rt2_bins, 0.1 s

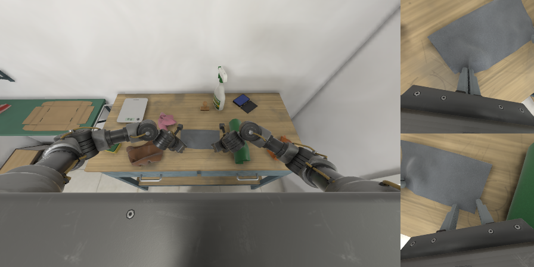R 458 -98 882, 37 21 -91, 48 -88 -1, 41. L 465 96 867, 31 -31 -90, -71 -71 0, 2. Base. Head 0 59. Camera 117 0 1574, 52 0 -86, 0 -100 0

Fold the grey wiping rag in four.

0 127 129 128 128 129 113 153 128 128 128 128 128 128 255 128 128 128 128 128
